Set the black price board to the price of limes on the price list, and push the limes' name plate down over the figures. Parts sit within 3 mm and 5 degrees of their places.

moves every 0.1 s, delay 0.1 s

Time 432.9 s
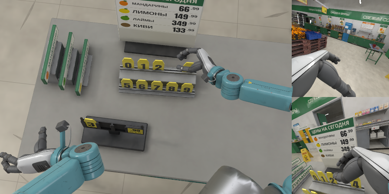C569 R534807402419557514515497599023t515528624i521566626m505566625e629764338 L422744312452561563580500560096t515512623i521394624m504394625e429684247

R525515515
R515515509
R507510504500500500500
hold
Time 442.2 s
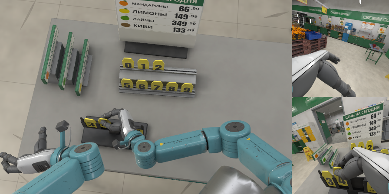C569 R465816351420556520524500597000t515538624i521552626m504554625e569787326 L422744312452561563580500560096t515512623i521394624m504394625e429684247

R500506500
R500506500
R500506500
R500506500
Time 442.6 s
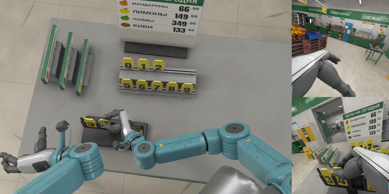C569 R465819351420556520524500597000t515538624i521552626m504554625e569788325 L422744312452561563580500560096t515512623i521394624m504394625e429684247

R500505500
hold
R500500500
hold
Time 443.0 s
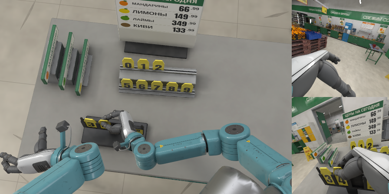C569 R465820351419556520524500597000t515538624i521552626m504554625e569788324 L422744312452561563580500560096t515512623i521394624m504394625e429684247

hold
hold
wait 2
R500500501t500507498i500494498
R500499501t500502500i500498500m500499500
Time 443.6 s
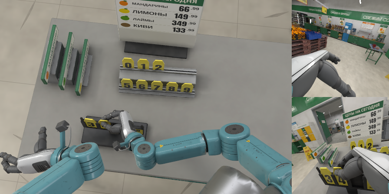C569 R465820351420556520524500597000t515538624i521552626m504554625e569788324 L422744312452561563580500560096t515512623i521394624m504394625e429684247

R500497501t500499500i500501500m500501500
R500494500t500499500i499501500m500502500
R500489500t500499500i500502500m500503500
R501486502t500498500i500503500m500503500
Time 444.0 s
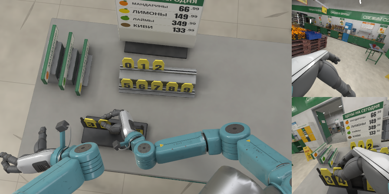C569 R465818351420556520524500597004t515536625i521554626m504556625e569788325 L422744312452561563580500560096t515512623i521394624m504394625e429684247

R507486508t500494500i500508500m500506500
R516487516501499500500t501487499i500514499m500511500
R526484525501498499500t501486499m500510500e528490521
R534481531500498499500t500491499e536485524
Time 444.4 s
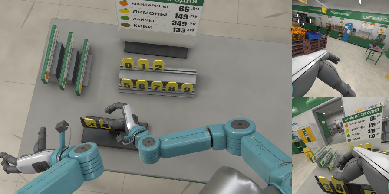C569 R470812355420556520523499597023t515526624i521564626m504564625e573787328 L422744312452561563580500560096t515512623i521394624m504394625e429684247

R538479533500498499500t500499500i500503500e540484522
R539480532500498499500t500504500e542484519
R540482530500498499500e542483515
R540484529500498499500e543483511
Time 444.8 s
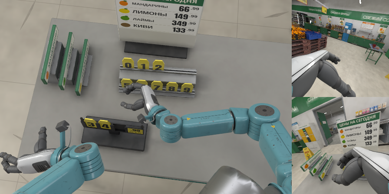C569 R486804369420557517521499598030t515523624i521569625m504568625e589780337 L422744312452561563580500560096t515512623i521394624m504394625e429684247

R542488527500498500500e543484507
R542492525501498500500e543484504
R543495523e542485500
R543499520500499499500e541486496
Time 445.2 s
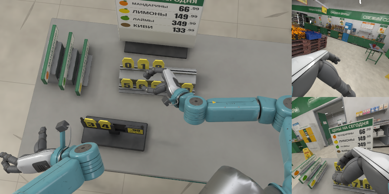C569 R503799380420558516518498598029t515525624i521569625m504569625e607773341 L422744312452561563580500560096t515512623i521394624m504394625e429684247

R543503518500498500500e540487492
R544507516501498500500e538488490
R544510514e536490487
R543513512501499500500e533492485
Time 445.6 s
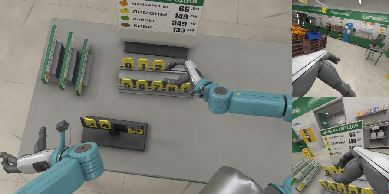C569 R520800387420558514516498599029t515525624i521569625m504569625e624768338 L422744312452561563580500560096t515512623i521394624m504394625e429684247

R541519510e528495484
R537525507501499500500
R527525505500499500500
R517521503500499500500
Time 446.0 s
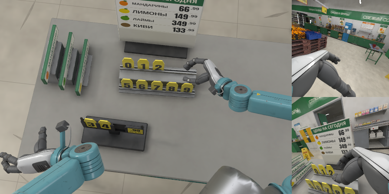C569 R538809391419558514514496599029t515525624i521569625m504569625e636766331 L422744312452561563580500560096t515512623i521394624m504394625e429684247

R508512501
hold
hold
hold
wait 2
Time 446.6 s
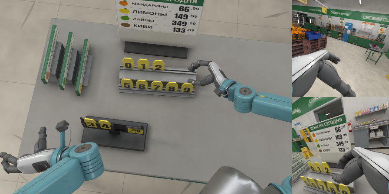C569 R542814392419558513514496599029t515525624i521569625m504569625e638767329 L422744312452561563580500560096t515512623i521394624m504394625e429684247

R499499500
hold
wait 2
R500508500t500504500i500495500m500495500
R500517500500500501500
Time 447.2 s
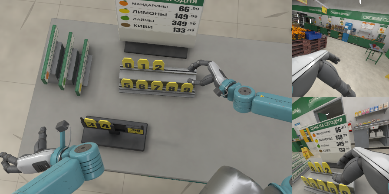C569 R541813392419558513514496599029t515525624i521569625m504569625e638767329 L422744312452561563580500560096t515512623i521394624m504394625e429684247

R500525500i500495500m500495500
R501530500t500503500i500495500m500495500
R500532500t500503500i500495500m500495500e491518495
R500532499i500495500m500494500e490518494
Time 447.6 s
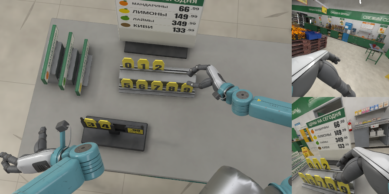C569 R541823392419557513514497599019t515529624i521563625m504562626e636774327 L422744312452561563580500560096t515512623i521394624m504394625e429684247

R500527500t500503500i500495500m500494500e490518493
R500522500t500503501i500495500m500494500e492517491
R500513500t500504501i500495500m500494500e495511494
Rt499505500i500494500e498504497
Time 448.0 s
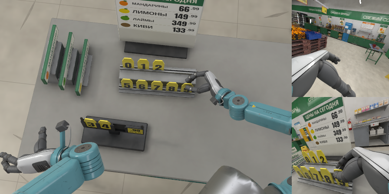C569 R541833392419557513513496599010t516532624i521557626m504556626e632781324 L422744312452561563580500560096t515512623i521394624m504394625e429684247

Rt499506500
Rt500503499i500498499
Rt501505498i500497498m500497498
Rt501509497i499495498m500495498
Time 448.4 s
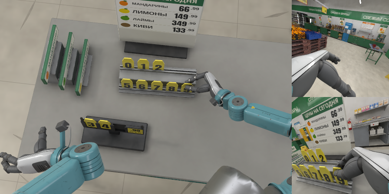C569 R541836392419557513514496599002t515536625i521552626m504552626e631782323 L422744312452561563580500560096t515512623i521394624m504394625e429684247

Rt501511496i499493497m500495497
R500499500
R500493500t501511497
R500486500i500494498
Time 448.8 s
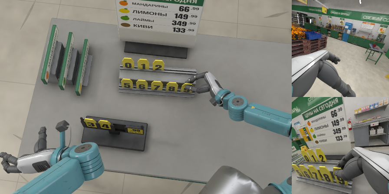C569 R541836392419557513514496599000t515536624i521551625m504551625e631782323 L422744312452561563580500560096t515512623i521394624m504394625e429684247

R500477500
R500468500
R500460500
R500455500
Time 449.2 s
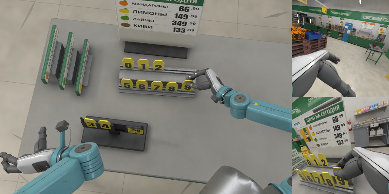C569 R541826392419557513514496599000t515537624i521551625m504551625e635776326 L422744312452561563580500560096t515512623i521394624m504394625e429684247

R500451500
R500451500500501500500
R500458500
R500469500
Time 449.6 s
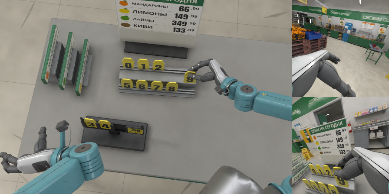C569 R541806392419557514515496599000t515537625i521551625m504551625e640765329 L422744312452561563580500560096t515512623i521394624m504394625e429684247

R500483500
hold
hold
hold
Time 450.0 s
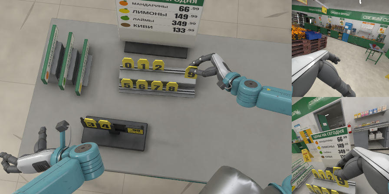C569 R541798392419557514515496599000t515537625i521551625m504551625e641761330 L422744312452561563580500560096t515512623i521394624m504394625e429684247

hold
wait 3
R491496498500500501500
R480492495500500502500
R467489493501500504500e480509512
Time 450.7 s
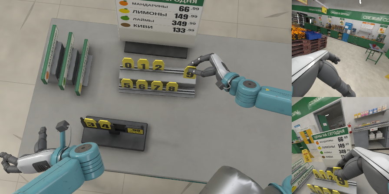C569 R539797391418556514515496599000t515537624i521551625m504551625e641761330 L422744312452561563580500560096t515512623i521394624m504394625e429684247

R457490491501500505500
R451492490501500505500
R450496488501501504500
R451499484501501504500e460520508
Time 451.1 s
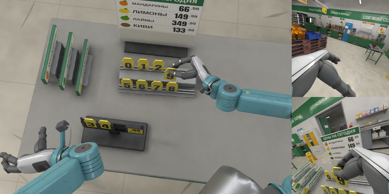C569 R521793387415551515515496599000t515537624i521551625m504551625e630767335 L422744312452561563580500561096t515512623i521394624m504394625e429684247

R453500479501500504500e460519505
R457500474501500504500e463519501
R461501470500500503500e465520498
R465500465501500503500e468519495
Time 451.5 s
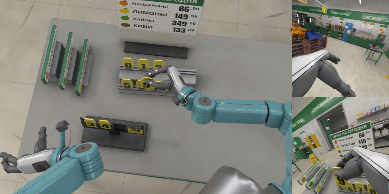C569 R502793378412546516516496599000t515537624i521551625m504551625e613776337 L422744312452561563580500561096t515512623i521394624m504394625e429684247

R468501462501500503500e470520491
R471502459501500504500e471520488
R474505458500500504500e473520486
R479511460500500504500e477520483
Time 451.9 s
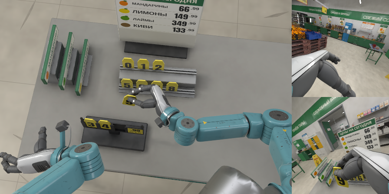C569 R490793364411542517516496599000t515537624i521551625m504551625e600784334 L422744312452561563580500561096t515512623i521394624m504394625e429684247

R483516464501500503500e482519481
R488519473501500502500e488516483
R493518483e493511487
R498512492
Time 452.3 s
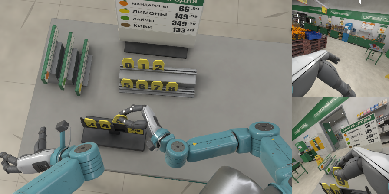C569 R482800348409538517517496598000t515537624i521551625m504551625e592792327 L422744312452561563580500560096t515512623i521394624m504394625e429684247

hold
hold
R500500501
hold
R500502502
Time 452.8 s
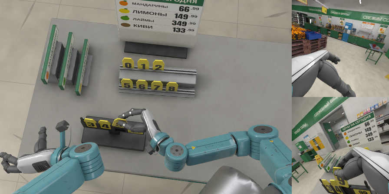C569 R482802346409538517517496599000t515537624i521551625m504551625e592793325 L422744312452561563580500560096t515512623i521394624m504394625e429684247

R500504503500501501500
R500505504
R499505503
R500504502501500500500
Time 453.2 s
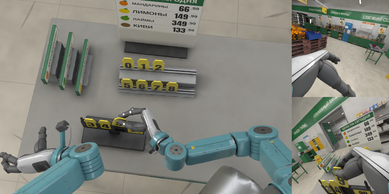C569 R482803348409537518518496598000t515537624i521551625m504551625e592794324 L422744312452561563580500560096t515512623i521394624m504394625e429684247

R500503501
R500503501
R500503501
R500502502
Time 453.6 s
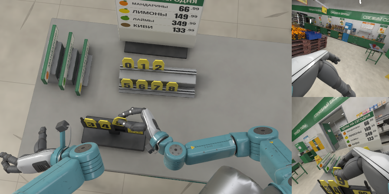C569 R481805348409537518518495598000t515537624i521551625m504551625e592794324 L422744312452561563580500560096t515512623i521394624m504394625e429684247

R501501503
R503500503
R503500502499500498500
R500501500499500495500
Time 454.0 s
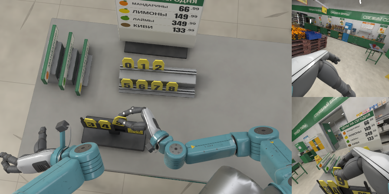C569 R482805349409537518517495598000t515537624i521551625m504551625e592794324 L422744312452561563580500560096t515512623i521394624m504394625e429684247

R496500500499500493500
R494501500499500492500
R494502501499500492500e489493507
R494502501499500493500
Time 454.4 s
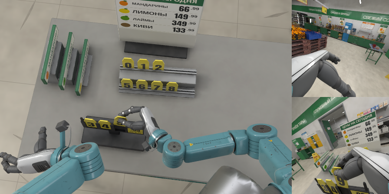C569 R481806349412545517517495598000t516537625i521551625m504551625e590793326 L422744312452561563580500560096t515512623i521394624m504394625e429684247

R495502501499500494500
R496503500499500495500
R496504499499500496500
R498505499500499497500
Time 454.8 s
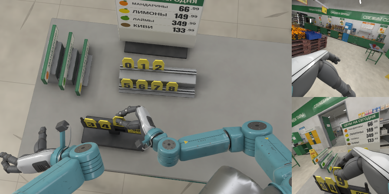C569 R479807350417553517517495598000t516537624i521551625m504551625e586791327 L422744312452561563580500560096t515512623i521394624m504394625e429684247

R499505499
R500506500
R500506500
R500506500
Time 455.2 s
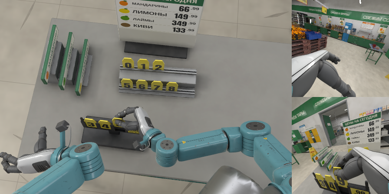C569 R478810349418555516516494599000t516537625i521551625m504551625e585791327 L422744312452561563580500560096t515512623i521394624m504394625e429684247

R500506500
R500506500
R500505500
R500505500
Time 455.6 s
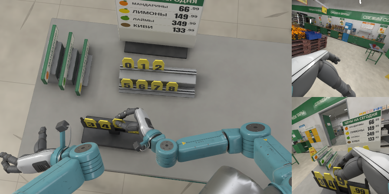C569 R478812349418555516516494599000t516537625i521551625m504551625e585792326 L422744312452561563580500560096t515512623i521394624m504394625e429684247

R500506500
R500506500
R500506500
R500506500e500499501
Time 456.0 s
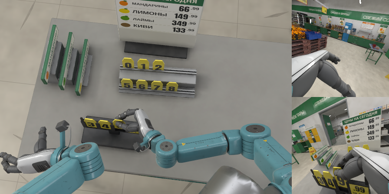C569 R478815349418555516516494599000t516537625i521551625m504551625e586793325 L422744312452561563580500560096t515512623i521394624m504394625e429684247

R500506500
R500506500
R500506500
R500506500
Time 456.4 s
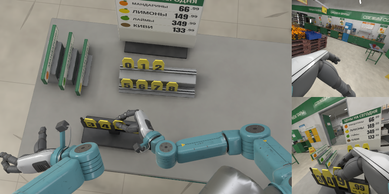C569 R478817349418555516516494599000t516537625i521551625m504551625e586793325 L422744312452561563580500560096t515512623i521394624m504394625e429684247

R500506500
R500506500
R500505500
R500505500
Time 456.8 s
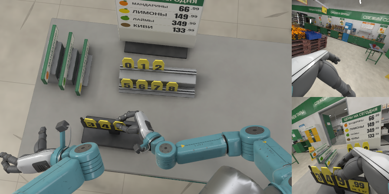C569 R478820349418555516515494599000t516537625i521551625m504551625e586793324 L422744312452561563580500560096t515512623i521394624m504394625e429684247

hold
R500500500t500511496i499493497m500497499
hold
hold
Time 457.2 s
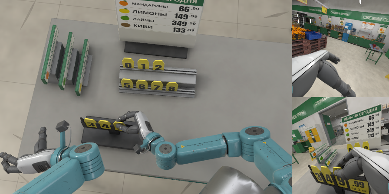C569 R478820349418555516515494599000t516537624i521551625m504551625e586794324 L422744312452561563580500560096t515512623i521394624m504394625e429684247

hold
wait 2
R500500500t501510497 Lt500499500i500501500m500501500
R500499500t500505499i500497499m500499500 Lt500494501i500506501m500507500
R500497500t500499500i500501500m500501500 Lt500489501i500511501m500512500
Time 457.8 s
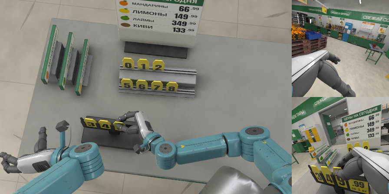C569 R478820349418555516516494599000t515537624i521551625m504551625e586794324 L422744312452561563580500560096t515511623i521396625m504395625e429684247

R500494501 Lt500485501i500514501m500512500
R500490501t500499500i500502500m500502500 Lt500487500i500512500m500512500
R500485500500499500500t500498500i500502500m500502500 Lt500488500i500511500m500512500
R498480502501493500500t500496500i500504500m500504500 Lt500488500i500511500m500512500
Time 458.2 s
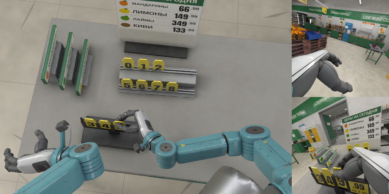C569 R478817349418555516515494599004t515534625i521553625m504553625e586793324 L422744312452561563580500560069t515495624i521412626m504410625e429684247

R497477504502486499500t500491500i500511500m500512500 Lt500487500i500511500m500512500
R497470505503478498500t500493500i500511500e517470531 Lt500489500i500512500m500512500
R497462504504473498500t500497500m500508500e520459537 Lt500491500i500512500m500512500
R500459503504474499500e520457533 Lt500491500i500506500m500510500
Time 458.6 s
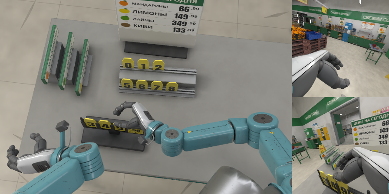C569 R477806350417556498492491599022t515527625i521564625m504564625e590786332 L422744312452561563580500560039t515481624i521426626m504426625e429684247

R503463501503479500500e518461526 Lt500497500i500506500m500505500
R504472500502485500500 Lt500496500m500503500
R503482500502490500500 Lt500497499i500504499
R501490500501495500500 Lt501486496i500509497m500506498
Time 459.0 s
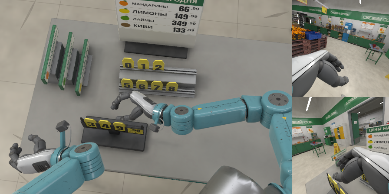C569 R478792350421557479465487593023t515527625i521565625m504565625e597770344 L422744312452561563580500560026t515475625i521434626m504433625e429684247

R500497500500498500500 Lt500498499i500502499m500501499
R500500500 Lt501492498i500505499m500503499
Lt499505502i500495502m500498501
Lm500498501
